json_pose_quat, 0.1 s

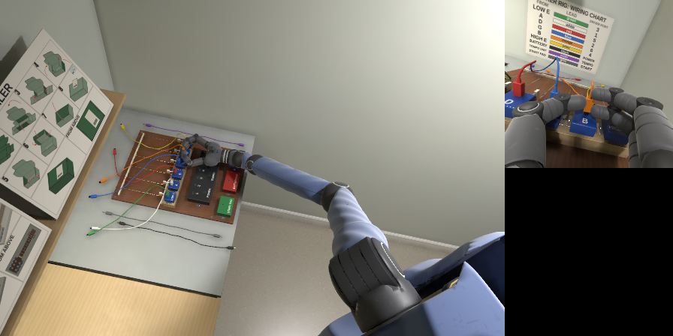R 177 -1141 82, 81 -58 -7, -55 -80 24, 6, tips 0 -15 159, 15 12 160, -15 14 161. Base. Camera 505 -137 1557, -32 -45 -83, -90 42 12
{"arm": {"position": [0.177, -1.141, 0.082], "rotation": [0.286, 0.717, -0.138, 0.620], "gripper": 0.006, "thumb": [0.000, -0.015, 0.159], "index": [0.015, 0.012, 0.160], "middle": [-0.015, 0.014, 0.161]}, "base": [0.000, 0.000, 0.000]}

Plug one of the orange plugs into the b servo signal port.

{"arm": {"position": [0.177, -1.142, 0.082], "gripper": 0.000, "thumb": [0.000, -0.010, 0.157], "index": [0.015, 0.008, 0.158], "middle": [-0.015, 0.009, 0.159]}}
